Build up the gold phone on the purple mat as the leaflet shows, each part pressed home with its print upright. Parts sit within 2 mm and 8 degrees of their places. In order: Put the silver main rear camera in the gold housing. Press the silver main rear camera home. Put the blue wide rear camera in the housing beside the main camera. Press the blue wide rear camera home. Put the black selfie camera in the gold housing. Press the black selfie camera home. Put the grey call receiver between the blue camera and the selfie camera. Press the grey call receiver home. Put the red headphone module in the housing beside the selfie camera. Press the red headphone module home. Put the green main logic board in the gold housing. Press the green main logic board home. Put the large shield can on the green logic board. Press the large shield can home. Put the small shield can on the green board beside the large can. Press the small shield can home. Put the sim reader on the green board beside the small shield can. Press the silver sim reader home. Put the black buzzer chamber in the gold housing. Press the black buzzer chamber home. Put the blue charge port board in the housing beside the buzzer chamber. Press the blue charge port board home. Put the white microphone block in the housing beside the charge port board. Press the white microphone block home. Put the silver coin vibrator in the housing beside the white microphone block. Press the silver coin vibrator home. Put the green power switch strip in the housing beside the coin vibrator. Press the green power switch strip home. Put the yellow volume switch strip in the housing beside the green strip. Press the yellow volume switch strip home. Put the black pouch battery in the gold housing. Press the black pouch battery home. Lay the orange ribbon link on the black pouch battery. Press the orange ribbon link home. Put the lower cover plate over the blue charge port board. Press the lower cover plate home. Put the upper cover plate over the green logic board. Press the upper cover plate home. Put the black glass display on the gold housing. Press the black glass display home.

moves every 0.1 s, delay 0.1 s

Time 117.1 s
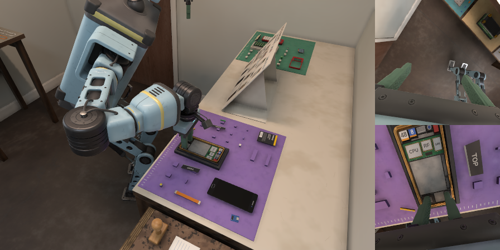C543 R503668408502600501455502411030e442607360 L504624614500600501501501400110e439588650

hold
hold
R500500500
R500491499
R499490497
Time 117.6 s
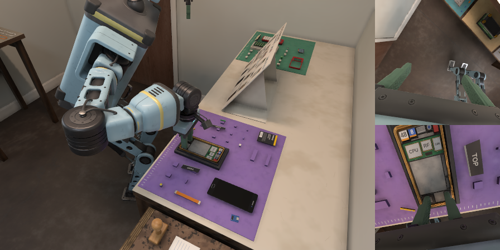C543 R503668408501600502455502411030e442606360 L504624614500600501501501400110e439588650

R497494495
R497498496
hold
hold
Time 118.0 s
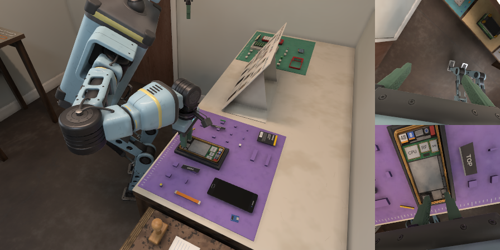C543 R502665407501600501455501411030e440605360 L504624614500600501501501400110e439588650

hold
R500500500500500500483
hold
hold
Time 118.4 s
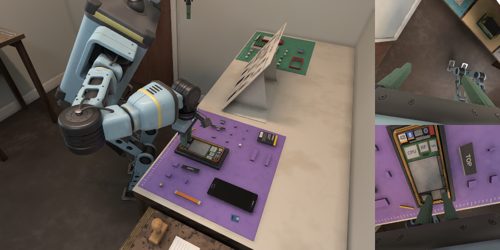C543 R502665406501600501455501411015e440605360 L504624614500600501501501400110e439588650

hold
hold
R499502498
R498504496
R499505497
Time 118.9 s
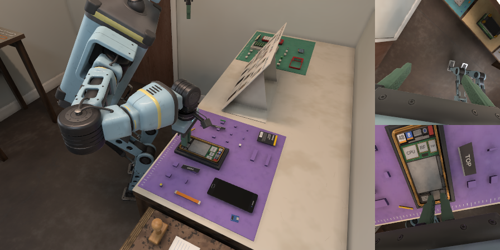C543 R502666406501600501455501411013e440605360 L504624614500600501501501400110e439588650

R500506499
R500506500
R500505500
hold
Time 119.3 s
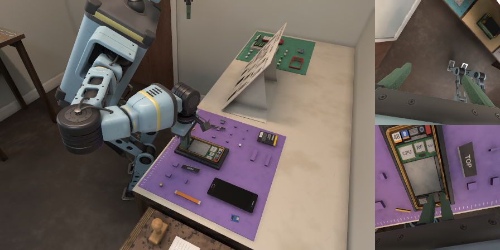C543 R502668405501600501455501411013e439605360 L504624614500600501501501400110e439588650

R500501501
R501500502
hold
R501500501
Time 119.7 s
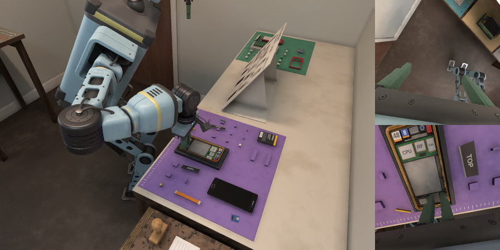C543 R502669406501600501455501411013e439605360 L504624614500600501501501400110e439588650

hold
hold
R501499501
hold
hold
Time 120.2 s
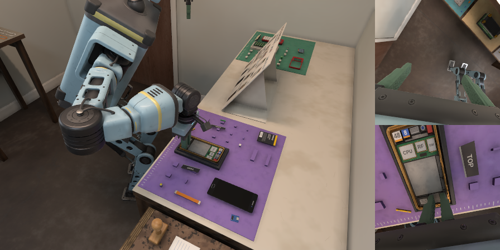C543 R502668406501600501455501411013e440605360 L504624614500600501501501400110e439588650

R500499501
hold
hold
R500500500
R500500499
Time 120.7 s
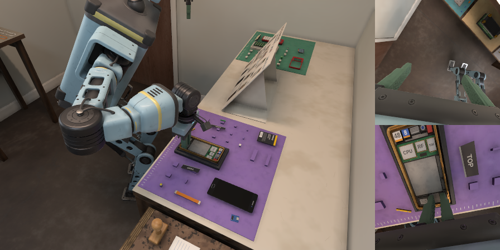C543 R502668406501600501455501411013e440605360 L504624614500600501501501400110e439588650

R500500498
R500500498
R503497498
R507495498
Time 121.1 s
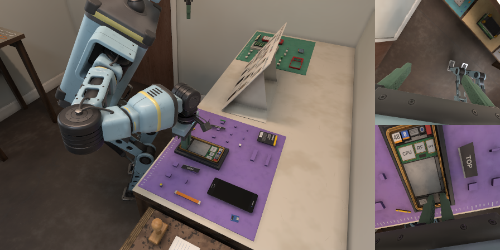C543 R502668405501600501455501411013e439605360 L504624614500600501501501400110e439588650

R512497499
R514499501
R512500504
R508501505
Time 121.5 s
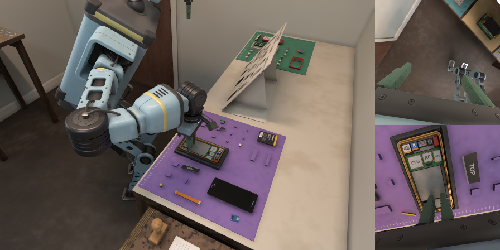C543 R507667405501600501455501411013e443607360 L504624614500600501501501400110e439588650

R504504503
R501505501
R499503500
hold
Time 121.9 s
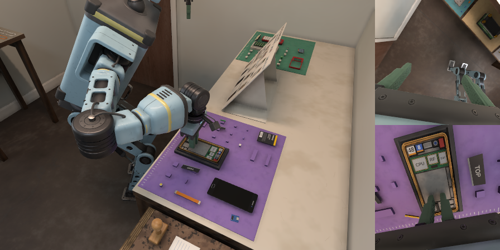C543 R509668406501600501455501411013e446609360 L504624614500600501501501400110e439588650

R498500501
hold
R498500501
R498500501
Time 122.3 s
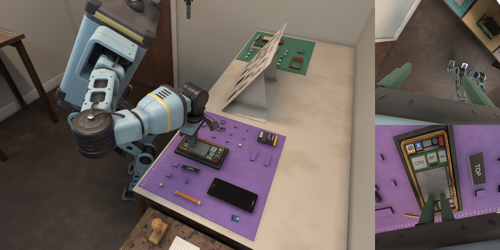C543 R508668407501600501455501411013e446609360 L504624614500600501501501400110e439588650

R498500501
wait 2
R500500500
R501499499
R500497498
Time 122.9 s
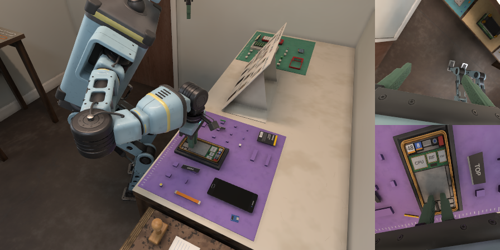C543 R508668407501600501455501411013e445609360 L504624614500600501501501400110e439588650

R498495497
R493496497
R487498497
R485500498
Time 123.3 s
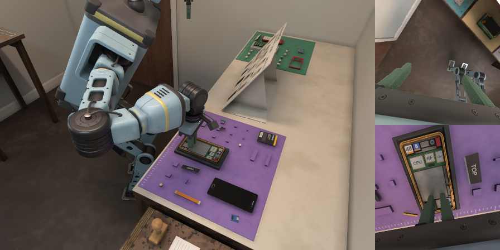C543 R507667405501600501455501411013e444607360 L504624614500600501501501400110e439588650

R487501500
R493504501
R498505501
R500503501
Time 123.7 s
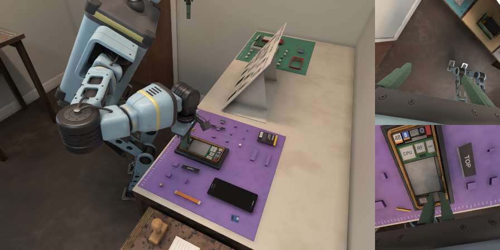C543 R502667405501600501455501411013e439604360 L504624614500600501501501400110e439588650

R501501501
R501500501
R501500502
hold
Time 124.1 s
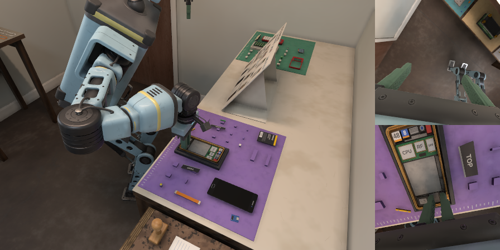C543 R502668406501600501455501411013e439605360 L504624614500600501501501400110e439588650

hold
R501500501
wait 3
R501500502
hold
R501500502
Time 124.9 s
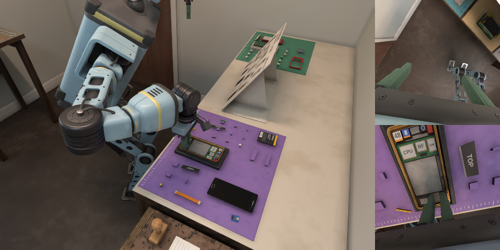C543 R502668406501600501455501411013e440605360 L504624614500600501501501400110e439588650

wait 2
R502500502
hold
R503500502
hold
R503500502
hold
R502500502
R501500503
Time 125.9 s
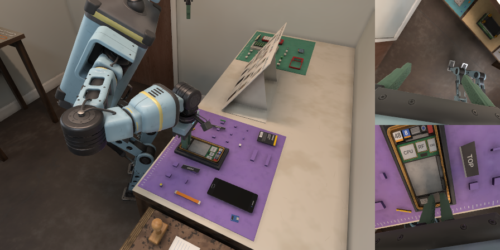C543 R502668406500600500455500411012e441606360 L504624614500600501501501400110e439588650

R500500503
R500500504501500499500
R500500504
hold
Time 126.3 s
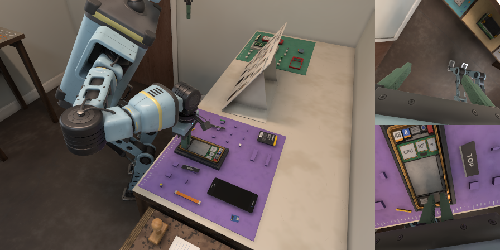C543 R502668406501600500455501411012e440605360 L504624614500600501501501400110e439588650

R501500503
R502500502
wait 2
R502500503
R502500504
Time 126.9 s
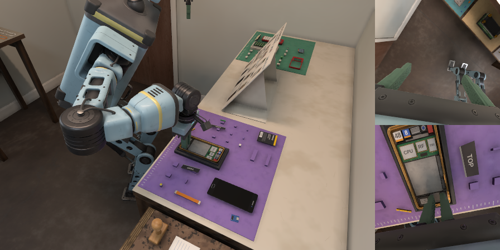C543 R502668406501600500455501411012e440605360 L504624614500600501501501400110e439588650

hold
R503500505
hold
hold
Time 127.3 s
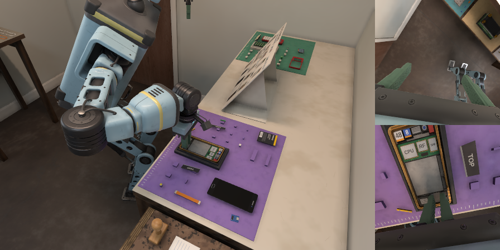C543 R502668406500600500455500411012e441606360 L504624614500600501501501400110e439588650

hold
R501500502
R500500500
R499500499
R499500498
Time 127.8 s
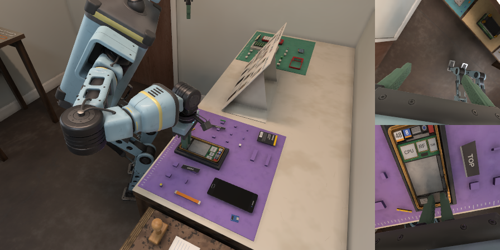C543 R502668406501600501455501411013e440605360 L504624614500600501501501400110e439588650

R499496498
R500493499
R500495500
hold
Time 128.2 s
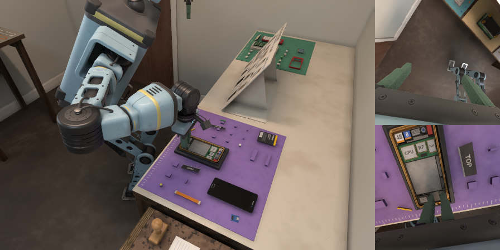C543 R502666406501600501455502411013e439604360 L504624614500600501501501400110e439588650

hold
R502500503
R504499507
R505500509
R505502509
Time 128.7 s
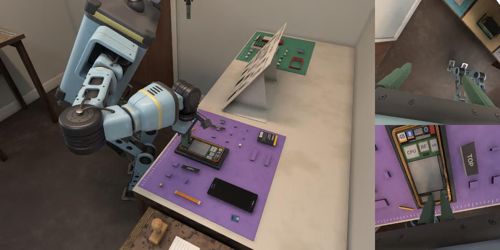C543 R503666407501600501455502411013e441605360 L504624614500600501501501400110e439588650

R503505506
R500508502
R499510500
R500511500
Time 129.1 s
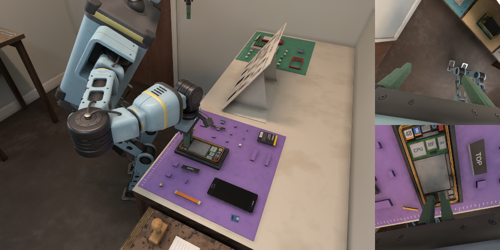C543 R504668410501600501455502411013e444608360 L504624614500600501501501400110e439588650

R500511500
hold
hold
R499500500
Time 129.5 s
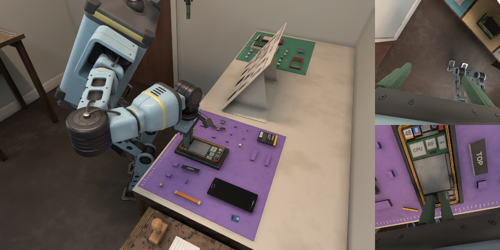C543 R504668410502600502455502411013e444608360 L504624614500600501501501400110e439588650

R500489499500501501500
R503481494500507500500
R505482488499515500500
R510488480499525500500
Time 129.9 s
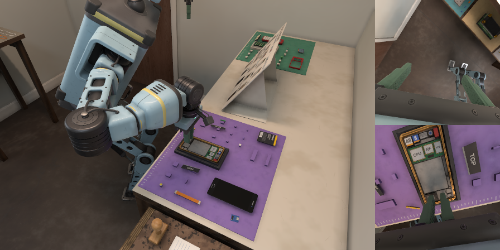C543 R505663408501600502448502414013e443607360 L504624614500600501501501400110e439588650

R514493472500534500500
R517497466500541500500
R518500463500544500500
R519501462499545500500
